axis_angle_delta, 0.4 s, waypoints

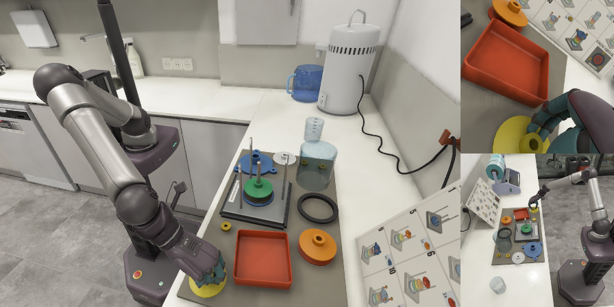R 524 -389 36, 3 0 -100, 100 -3 3, 22, tips 14 26 125, 24 64 125, 6 62 126, -10 43 56, -22 42 51. Base. Camera 689 -626 567, -29 76 -57, 94 33 -5

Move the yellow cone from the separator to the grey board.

position: 0.0 0.1 4.4; rotation: 0.72 0.65 0.25 0.1; gripper: 4.1; thumb: 0.1 -0.7 0.0; index: 0.0 1.0 0.0; middle: 0.0 1.1 0.0; ring: 0.0 -0.3 0.4; little: 0.0 -0.1 0.3
base: 0.0 0.0 0.0
